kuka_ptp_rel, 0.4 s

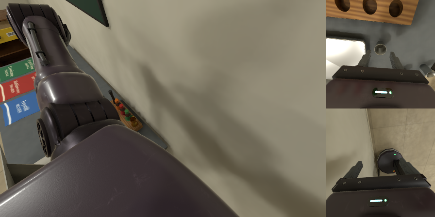R joints 41 130 -85 134 -44 -1 5, 155 -466 251, 0 0 -100, -100 0 0, 110. L joints -31 108 -70 104 12 2 97, 61 548 97, 0 -1 -100, 1 -100 1, 55. Torso joints 901. Base. Head 48 54. Camera 101 55 803, 40 43 -81, 74 -67 0

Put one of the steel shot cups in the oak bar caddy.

L: PTP_REL {A1 0.11, A2 -1.76, A3 0.87, A4 -1.02, A5 -1.26, A6 -1.20, A7 -0.51}
